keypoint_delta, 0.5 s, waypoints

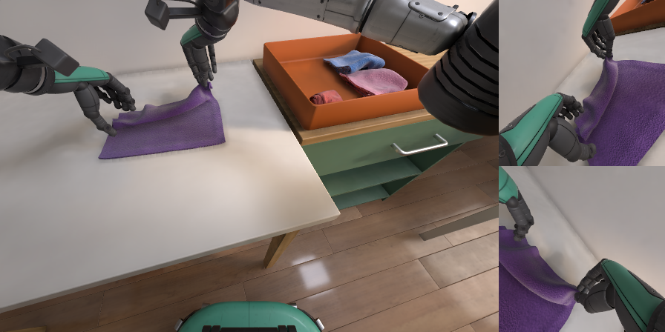R -120 233 441, -3 100 6, -64 -7 76, 0, tips 15 40 124, 16 57 125, 4 53 126, -13 48 122, -27 50 109. L -283 250 316, 2 100 7, -11 7 -99, 62, tips 15 -8 124, 21 -85 125, 4 -85 126, -13 -86 122, -28 -87 109. Base. Head 0 32. Camera 1086, 0 80 59, 100 0 0

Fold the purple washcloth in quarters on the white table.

Rt505534482i503480491m501489494 L500492499499501496500500505t500500500i500499500m500500500r500500500l499501500 B500500500
